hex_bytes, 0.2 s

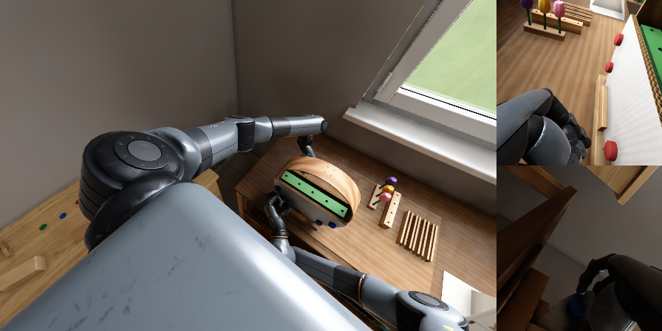R 142 645 258, 60 1 80, -79 -16 60, 21, tips 18 20 108, 26 71 110, 6 44 69, -13 41 62. L 229 650 365, -49 69 -53, -87 -43 25, 0, tips 24 -44 81, 24 -47 124, 6 -44 75, -13 -40 67. Base. Head 40 58. Camera 736, 0 84 54, 100 0 0

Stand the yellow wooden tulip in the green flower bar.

8038037EE800800800C648008008008008008008008048188027F482A800800800800800800FFF800800800800800800800800800800800800800800800800800
